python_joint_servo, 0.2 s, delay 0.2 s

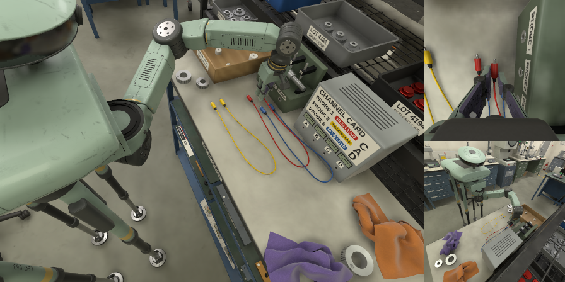R joints -48 106 79 93 79 104 51, 748 18 43, 2 12 -99, 99 -15 1, 13. Torso joints 553. Base. Camera 222 -391 651, 33 44 -84, 85 -52 6
arm.servo_j([-0.831, 1.853, 1.381, 1.629, 1.377, 1.812, 0.894])
arm.gripper.move(0.013)
torso.move(0.553)
base.move(0.000, 0.000, 0.000)

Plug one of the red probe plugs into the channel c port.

arm.servo_j([-0.700, 1.913, 1.289, 1.700, 1.326, 1.858, 1.135])
arm.gripper.move(0.000)
